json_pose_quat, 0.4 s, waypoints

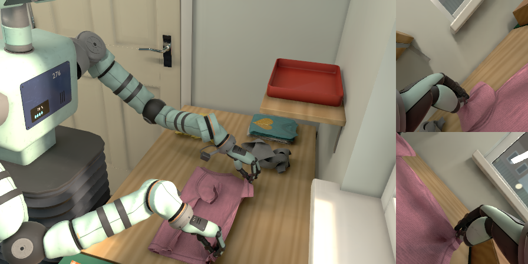R 610 -110 44, 24 0 -97, 97 0 24, 0, tips 10 38 102, 19 45 104, 4 47 105. L 648 151 80, 24 0 -97, -97 -1 -24, 0, tips 11 -41 101, 17 -45 105, 3 -47 105. Base. Camera 728 -653 723, -25 82 -52, 95 31 2
{"right": {"position": [0.610, -0.110, 0.044], "rotation": [0.087, 0.702, 0.702, 0.086], "gripper": 0.000, "thumb": [0.010, 0.038, 0.102], "index": [0.019, 0.045, 0.104], "middle": [0.004, 0.047, 0.105]}, "left": {"position": [0.648, 0.151, 0.080], "rotation": [0.086, -0.704, 0.699, -0.086], "gripper": 0.000, "thumb": [0.011, -0.041, 0.101], "index": [0.017, -0.045, 0.105], "middle": [0.003, -0.047, 0.105]}, "base": [0.000, 0.000, 0.000]}

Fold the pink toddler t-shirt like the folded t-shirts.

{"right": {"position": [0.593, -0.110, 0.048], "rotation": [0.131, 0.695, 0.695, 0.127], "thumb": [0.016, 0.059, 0.090], "index": [0.017, 0.028, 0.095], "middle": [0.004, 0.038, 0.100]}, "left": {"position": [0.607, 0.151, 0.093], "rotation": [0.129, -0.695, 0.696, -0.129], "thumb": [0.016, -0.061, 0.090], "index": [0.017, -0.028, 0.096], "middle": [0.004, -0.038, 0.100]}}
